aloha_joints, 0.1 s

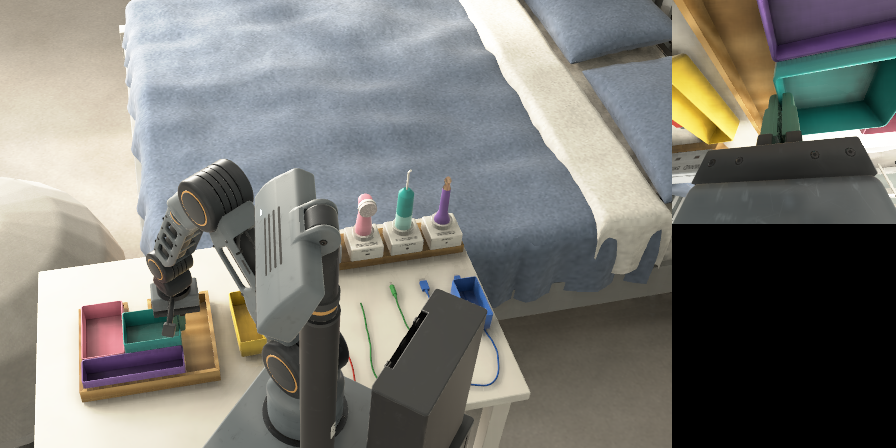R joints 15 36 119 0 25 -147, 436 -102 879, 0 0 -100, 75 66 0, 2. Torso joints 563. Base. Camera -405 783 2334, 34 -63 -70, -87 -49 3
[0.267, 0.635, 2.074, 0.009, 0.429, -2.568, 0.02, 0.563, 0.000, 0.000, 0.000]

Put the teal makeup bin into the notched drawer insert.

[0.267, 0.649, 2.072, 0.012, 0.416, -2.571, 0.00, 0.563, 0.000, 0.000, 0.000]
